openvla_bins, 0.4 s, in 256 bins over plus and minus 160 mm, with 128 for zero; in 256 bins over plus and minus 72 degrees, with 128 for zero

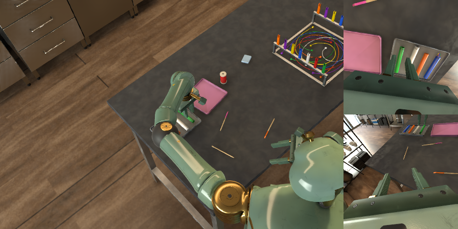R 384 146 1425, -75 20 62, 22 -82 53, 59. L 73 -10 1641, 15 57 81, -72 62 -30, 25. Camera 1399, -16 -57 -81

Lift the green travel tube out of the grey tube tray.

128 128 128 128 128 128 137 133 144 148 128 128 128 54
